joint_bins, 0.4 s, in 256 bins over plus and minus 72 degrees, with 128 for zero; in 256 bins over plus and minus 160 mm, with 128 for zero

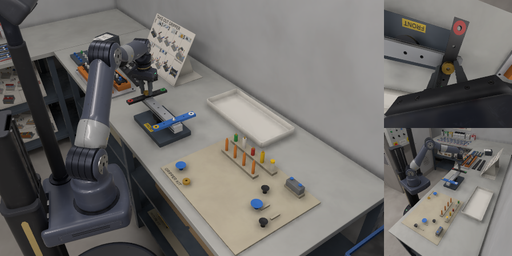R joints -59 47 56 0 76 -169, 356 488 130, 0 1 -100, -73 68 1, 31. Torso joints 486. Camera 144 -961 972, 23 77 -59, 95 -30 -3

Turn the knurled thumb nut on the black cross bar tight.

128 128 128 128 128 137 0 128
